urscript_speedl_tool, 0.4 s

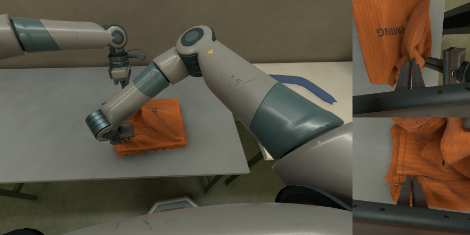R -228 626 317, -4 95 30, 99 0 15, 6. L -192 501 413, 5 94 -34, 15 -34 -93, 5. Base. Head -8 55. Camera 1484, 0 82 57, 100 0 0

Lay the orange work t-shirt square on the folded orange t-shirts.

speedl(in_tool([0.013, 0.002, 0.000, 0.00, 0.00, 0.00]), a=5) # right
rq_move(239) # right
speedl(in_tool([0.000, 0.000, 0.000, 0.00, 0.00, 0.00]), a=5) # left
rq_move(249) # left
set_base([0.000, 0.000, 0.000])
set_head([0.00, 0.00])
